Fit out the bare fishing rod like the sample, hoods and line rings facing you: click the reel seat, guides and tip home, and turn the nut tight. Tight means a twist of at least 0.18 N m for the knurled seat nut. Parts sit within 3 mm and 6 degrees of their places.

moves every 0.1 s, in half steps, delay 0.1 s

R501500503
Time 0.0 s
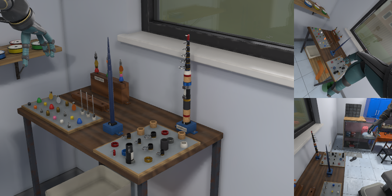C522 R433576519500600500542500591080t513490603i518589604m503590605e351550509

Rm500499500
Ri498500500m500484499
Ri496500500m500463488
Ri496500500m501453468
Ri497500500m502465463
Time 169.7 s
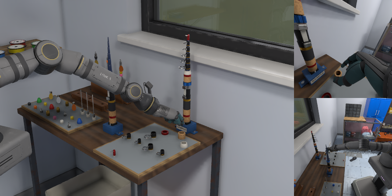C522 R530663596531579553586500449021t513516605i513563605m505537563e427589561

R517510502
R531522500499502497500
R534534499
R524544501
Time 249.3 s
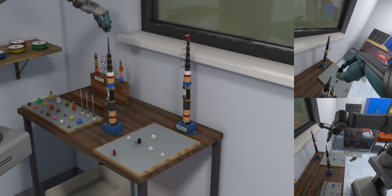C522 R469579614524591533582499442002t513528605i513550606m506537557e384545553

hold
hold
R501500498
hold
hold
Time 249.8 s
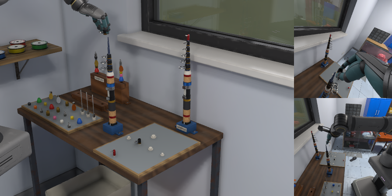C522 R468582617524591533581500442002t513528605i513550606m506537557e383545554

R507500503
R512502508
R515504510
R514508509
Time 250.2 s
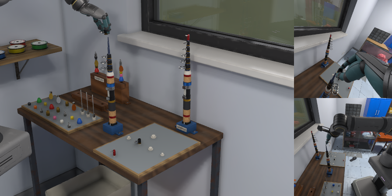C522 R469582617524591533581500442002t513528605i513550606m506537557e384546555

R508512506
R505516503
R502520501
R500524500
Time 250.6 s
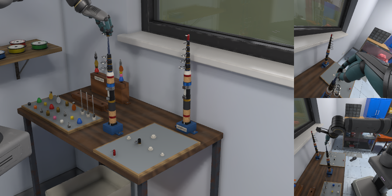C522 R470584618524591533581500442002t513528605i513550606m506537557e385547556

R500536500
R503550499
R503558499
R501556498t502506499m500500499
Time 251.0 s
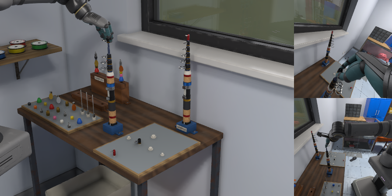C522 R470591618524591533581500442002t513528605i513550606m506537557e384548557

R500546500
R501532498t501505499i501495499
R503518499t499502499i500498499
Rt499500500i500501500m500500501
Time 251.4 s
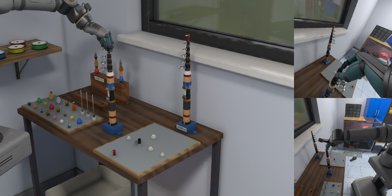C522 R470599618524591533581500442003t514528605i513550606m506537556e383549558

Rt499499500i500502500
R500500500t500498500i500502500
Rt500498500i500503500
Rt500496500i500504500
Rt500498500m500500502
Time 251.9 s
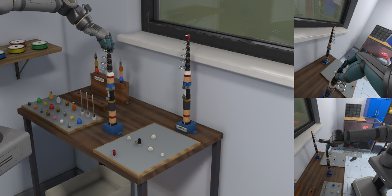C522 R470599618524591533581500442006t513526605i513552606m506537557e383549559

hold
Ri499500500m499501503
R501498498m499500502
R495496493
R487494485m500500502
